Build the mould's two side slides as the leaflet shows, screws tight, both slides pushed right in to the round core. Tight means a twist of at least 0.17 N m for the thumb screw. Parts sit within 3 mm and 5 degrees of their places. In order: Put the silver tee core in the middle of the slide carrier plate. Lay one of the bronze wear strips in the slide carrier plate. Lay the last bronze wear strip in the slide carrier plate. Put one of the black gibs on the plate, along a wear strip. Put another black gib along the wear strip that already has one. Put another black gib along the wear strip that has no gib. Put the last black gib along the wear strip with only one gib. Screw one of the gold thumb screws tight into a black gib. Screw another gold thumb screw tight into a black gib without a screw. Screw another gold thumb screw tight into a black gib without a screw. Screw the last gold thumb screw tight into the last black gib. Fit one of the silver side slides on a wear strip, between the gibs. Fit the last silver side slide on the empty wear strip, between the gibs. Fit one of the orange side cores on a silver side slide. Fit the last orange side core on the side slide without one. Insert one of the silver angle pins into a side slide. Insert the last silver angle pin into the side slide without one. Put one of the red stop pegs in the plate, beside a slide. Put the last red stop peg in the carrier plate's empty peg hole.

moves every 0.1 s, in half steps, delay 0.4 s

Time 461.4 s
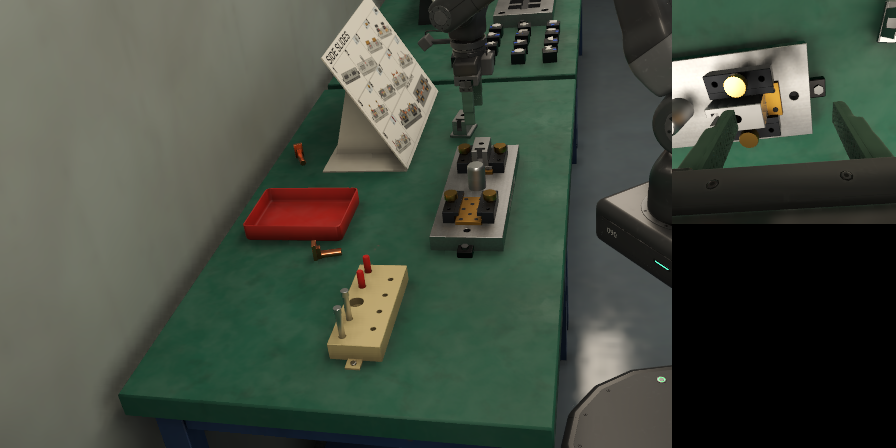C531 R547675649500600500529500596084e593556596

R494544582503506500500
R496548550
R500544523502502501500
R501530506
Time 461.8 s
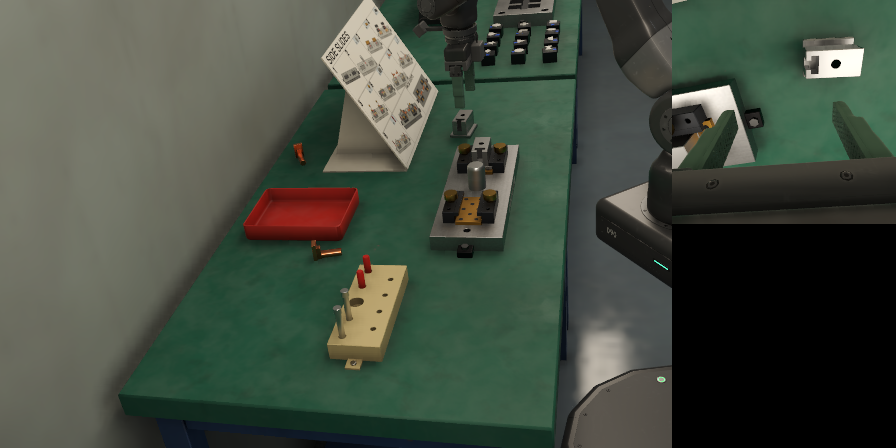C531 R546678675500600499535501594084e587565613

R501516498
hold
hold
hold
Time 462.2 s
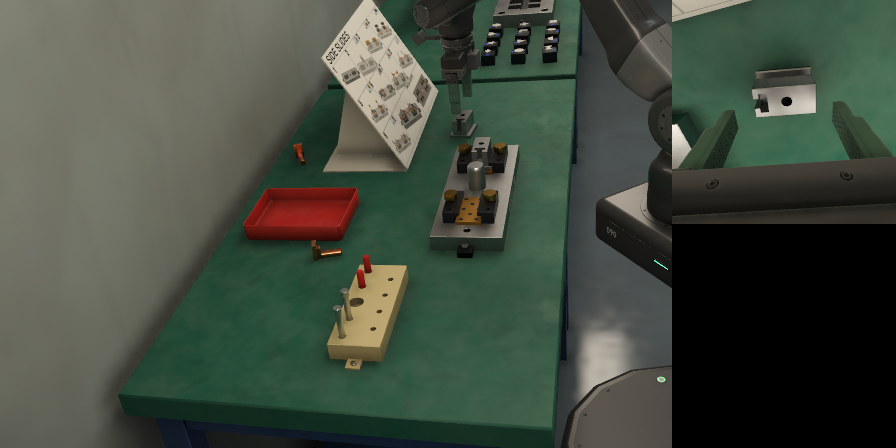C531 R545689688500600500538500593084e582574624

R500508497
R498518499
R498522499
R500520500
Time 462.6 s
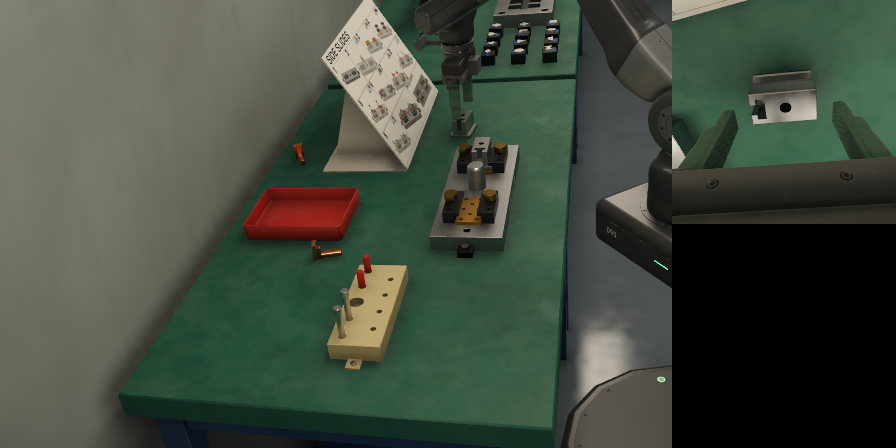C531 R545691688500600500538500592084e581575624

R501520498
R502518497
R501512498
R501506498
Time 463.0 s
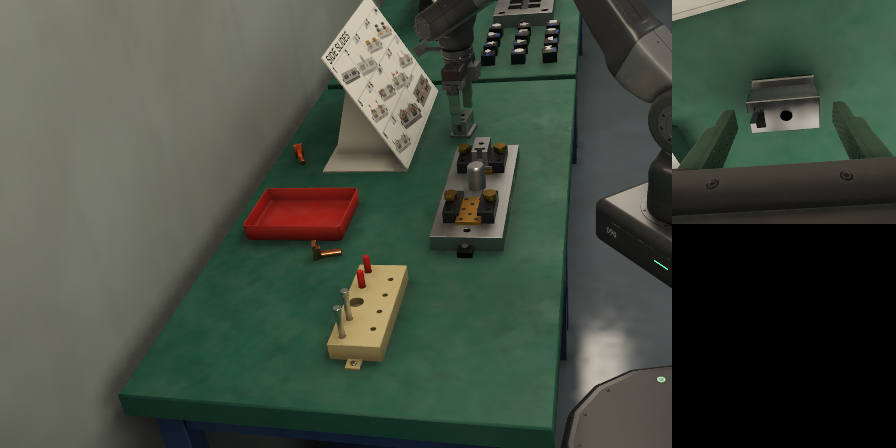C531 R545695688500600500538500592084e580577626

R501502498
hold
R501500498500500500460
R501498498500500500460
